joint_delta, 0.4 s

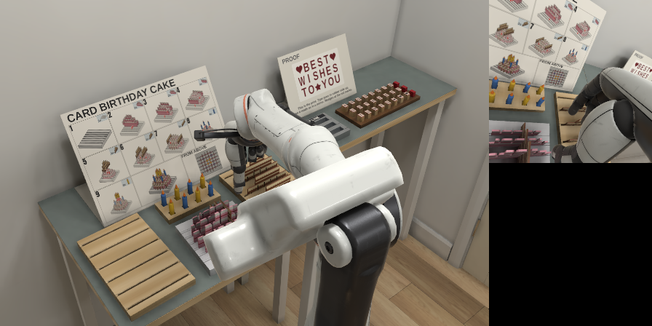R joints 20 -4 114 -18 39 5, 577 -181 149, 0 3 -100, 87 -49 -1, 39, tips 21 24 177, 21 109 178, 8 62 105, -14 57 94, -31 55 84. Torso joints 349. Base. Camera -234 387 973, 63 -46 -62, -59 -81 0

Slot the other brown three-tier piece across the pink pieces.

R480562434307561773501t500500500i500500500m500500500r500500500l500499499 B500500500
